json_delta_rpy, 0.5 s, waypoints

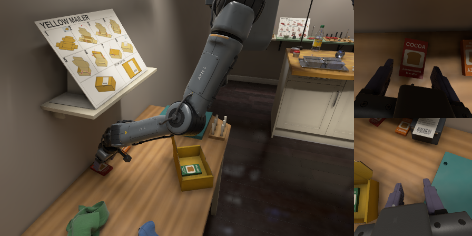R 224 -114 991, 63 21 -75, 33 -94 2, 40. L 548 169 878, 45 -23 -86, -45 -89 0, 75. Base. Camera 147 919 1569, 8 -86 -51, -100 -9 0

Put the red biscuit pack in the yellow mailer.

{"right": {"position": {"x": 0.7, "y": -1.2, "z": 0.0}, "rotation": {"roll": -0.1, "pitch": 0.0, "yaw": 0.0}}, "left": {"position": {"x": 25.3, "y": -14.0, "z": -39.8}, "rotation": {"roll": 0.0, "pitch": -0.1, "yaw": -0.1}}, "base": {"forward": 0.1, "left": 0.0, "turn_left": 0.0}}
